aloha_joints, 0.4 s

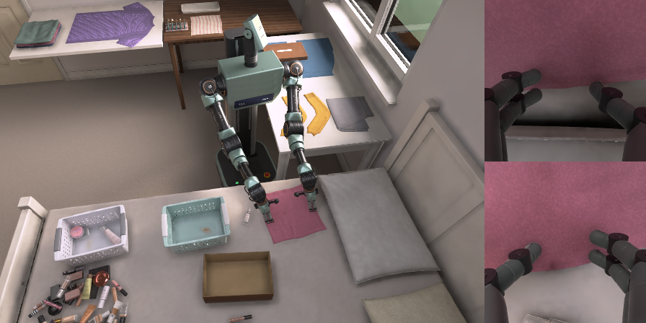R joints 42 -9 51 9 -84 15, 651 -85 655, 13 29 -95, 98 -19 7, 50, tips 0 -34 146, 12 33 147, -12 33 147. L joints 45 -13 45 -23 -85 -8, 661 165 656, 14 22 -96, -95 32 -7, 50, tips 0 35 145, 12 -33 146, -12 -33 146. Torso joints 559. Base. Camera 1331 -450 2131, -58 18 -80, 30 95 0
[0.789, -0.222, 0.784, -0.402, -1.476, -0.146, 0.40, 0.000, 0.035, 0.145, 0.012, -0.033, 0.146, -0.012, -0.033, 0.146, 0.729, -0.159, 0.891, 0.160, -1.466, 0.268, 0.40, 0.000, -0.034, 0.146, 0.012, 0.033, 0.147, -0.012, 0.033, 0.147, 0.559, 0.000, 0.000, 0.000]

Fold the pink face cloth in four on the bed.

[0.799, -0.214, 0.707, -0.397, -1.409, -0.123, 0.40, 0.000, 0.034, 0.146, 0.012, -0.033, 0.146, -0.012, -0.033, 0.146, 0.734, -0.153, 0.824, 0.169, -1.402, 0.261, 0.40, 0.000, -0.034, 0.146, 0.012, 0.033, 0.147, -0.012, 0.033, 0.147, 0.559, 0.000, 0.000, 0.000]
